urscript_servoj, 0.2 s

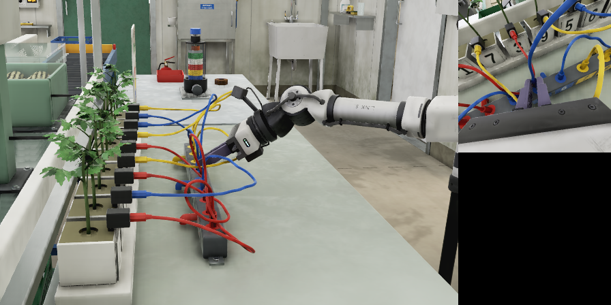R joints -56 80 96 109 135 40 -43, 870 -89 80, 73 -40 -55, -48 -88 0, 11. Torso joints 666. Base. Camera 1233 958 432, -35 -89 -29, -93 36 2
servoj([-0.9690, 1.4030, 1.6672, 1.9061, 2.3600, 0.6931, -0.7473])
rq_move(229)
set_torso([0.666])
set_base([0.000, 0.000, 0.0000])

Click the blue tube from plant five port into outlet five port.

servoj([-0.9690, 1.3914, 1.6771, 1.8996, 2.3679, 0.6808, -0.7381])
rq_move(255)
